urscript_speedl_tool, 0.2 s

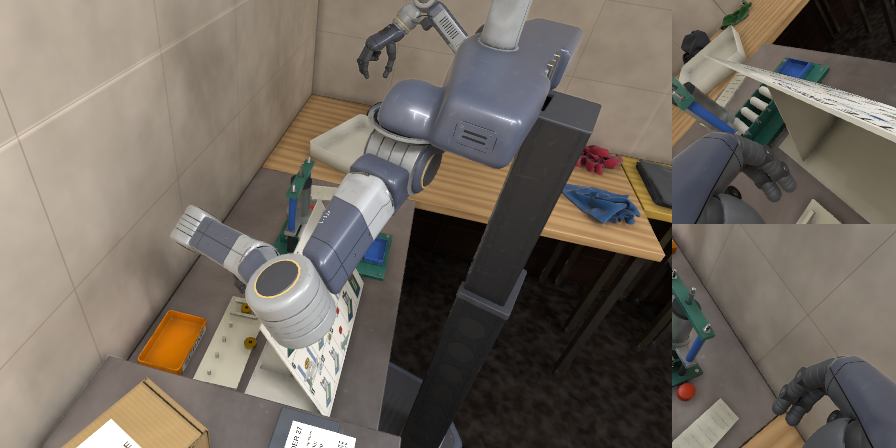R 172 506 1332, 0 100 0, -97 0 -24, 42, tips 15 18 125, 24 76 125, 7 75 125, -10 41 66, -22 39 59. L -105 742 693, 2 100 0, -57 1 -82, 42, tips 15 -18 124, 24 -75 126, 6 -76 125, -10 -40 66, -21 -39 60. Base. Camera 1744, 7 63 77, 99 -10 0

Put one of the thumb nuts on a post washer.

speedl(in_tool([0.000, 0.000, 0.000, 0.00, 0.00, 0.00]), a=5) # right
rq_move(142) # right
set_thumb([0.000, 0.000, 0.000]) # right
set_index([0.000, 0.000, 0.000]) # right
set_middle([0.000, 0.000, 0.000]) # right
set_ring([0.000, 0.000, 0.000]) # right
set_little([0.000, 0.000, 0.000]) # right
speedl(in_tool([0.039, 0.085, 0.217, 0.01, -0.08, 0.49]), a=5) # left
rq_move(141) # left
set_thumb([0.000, 0.000, 0.000]) # left
set_index([0.000, 0.000, 0.000]) # left
set_middle([0.000, 0.000, 0.000]) # left
set_ring([0.000, 0.000, 0.000]) # left
set_little([0.000, 0.000, 0.000]) # left
set_base([0.000, 0.000, 0.00])
